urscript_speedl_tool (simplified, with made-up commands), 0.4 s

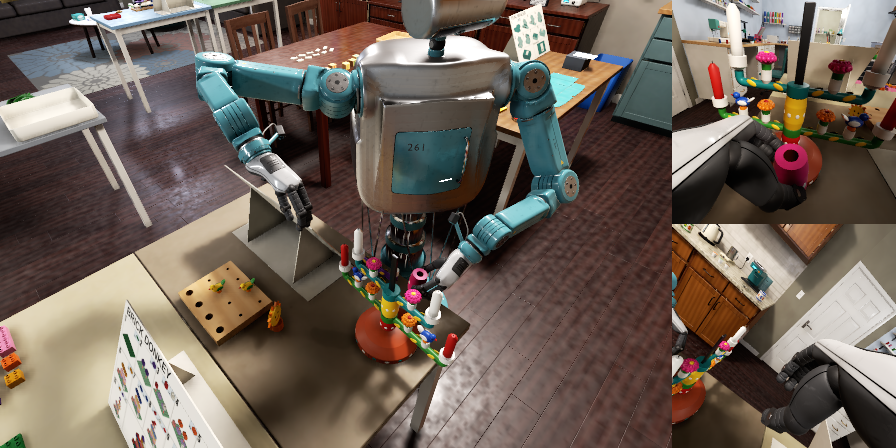R -96 484 556, 16 96 -21, 62 -26 -74, 38, tips 15 20 125, 21 73 125, 4 73 125. L 193 773 621, -65 71 27, 34 -5 94, 35, tips 15 -20 124, 21 -70 125, 4 -70 125. Base. Camera 1628, -2 67 74, 100 3 0

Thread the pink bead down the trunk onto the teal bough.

right: speedl(in_tool([0.000, 0.000, 0.000, 0.00, 0.00, 0.00]), a=5)
right: rq_move(155)
right: set_thumb([0.000, 0.000, 0.000])
right: set_index([0.000, 0.000, 0.000])
right: set_middle([0.000, 0.000, 0.000])
left: speedl(in_tool([0.168, -0.083, -0.182, -0.12, 0.21, -0.12]), a=5)
left: rq_move(201)
left: set_thumb([0.000, 0.000, 0.000])
left: set_index([0.000, 0.000, 0.000])
left: set_middle([0.000, 0.000, 0.000])
set_base([0.000, 0.000, 0.000])
